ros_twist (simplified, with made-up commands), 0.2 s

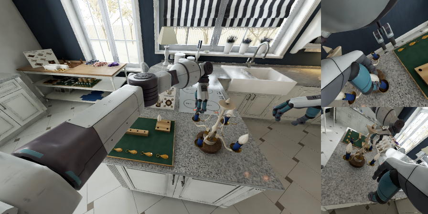R 665 -556 278, 0 -1 -100, 38 93 -1, 46, tips 21 25 153, 30 91 154, 6 92 154. L 723 -108 228, -1 -2 -100, 98 20 -1, 22, tips 22 -36 152, 31 -78 154, 6 -80 154. Base. Head 13 40. Camera 129 19 696, 75 17 -64, 22 -98 0

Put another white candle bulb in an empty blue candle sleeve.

right_twist: {linear: {x: 0.000, y: 0.000, z: 0.000}, angular: {x: 0.00, y: 0.00, z: 0.00}}
right_gripper: {position: 0.046}
right_thumb: {thumb_x: 0.000, thumb_y: 0.000, thumb_z: 0.000}
right_index: {index_x: 0.000, index_y: 0.000, index_z: 0.000}
right_middle: {middle_x: 0.000, middle_y: 0.000, middle_z: 0.000}
left_twist: {linear: {x: 0.003, y: -0.001, z: 0.000}, angular: {x: -0.02, y: -0.01, z: -0.65}}
left_gripper: {position: 0.008}
left_thumb: {thumb_x: 0.000, thumb_y: 0.000, thumb_z: 0.000}
left_index: {index_x: 0.000, index_y: 0.000, index_z: 0.000}
left_middle: {middle_x: 0.000, middle_y: 0.000, middle_z: 0.000}
cmd_vel: {linear: {x: 0.000, y: 0.000}, angular: {z: 0.00}}
head: {pan: 0.00, tilt: 0.00}
